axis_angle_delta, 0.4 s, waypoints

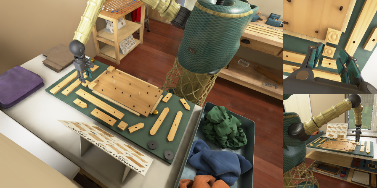R 813 -426 97, 1 1 -100, 97 24 1, 53. Base. Camera 1118 338 825, -50 -41 -76, -69 72 7

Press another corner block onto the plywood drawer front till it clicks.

position: 0.5 -1.3 -2.3; rotation: -0.66 0.17 -0.74 0.7
